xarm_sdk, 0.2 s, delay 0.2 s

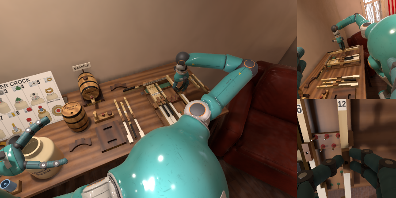R 336 -422 128, -3 -9 -100, -27 -96 9, 7, tips 0 -13 145, 12 12 146, -12 12 146. L 279 273 393, -8 -99 -7, -93 10 -35, 126, tips 0 75 145, 12 -74 147, -12 -74 147. Base. Camera -116 203 893, 51 -42 -75, -64 -77 0
right.set_servo_cartesian([335.9, -422.0, 128.0, 174.6, 0.1, -15.7])
right.set_gripper_position(49)
right.move_thumb(0.0, -12.7, 145.1)
right.move_index(11.5, 11.6, 146.4)
right.move_middle(-11.5, 11.7, 146.2)
left.set_servo_cartesian([279.2, 272.8, 392.9, -101.2, -69.0, -173.9])
left.set_gripper_position(850)
left.move_thumb(0.0, 75.1, 145.4)
left.move_index(11.5, -74.1, 146.5)
left.move_middle(-11.5, -74.1, 146.5)
base.move(0.0, 0.0, 0.0)

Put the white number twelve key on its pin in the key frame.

right.set_servo_cartesian([338.1, -424.3, 118.7, 173.3, -0.3, -15.1])
right.set_gripper_position(0)
right.move_thumb(0.0, -0.2, 139.4)
right.move_index(11.5, 1.4, 142.1)
right.move_middle(-11.5, 2.0, 142.5)
left.set_servo_cartesian([279.0, 272.8, 392.8, -101.2, -69.0, -173.9])
base.move(-0.1, -0.1, 0.0)
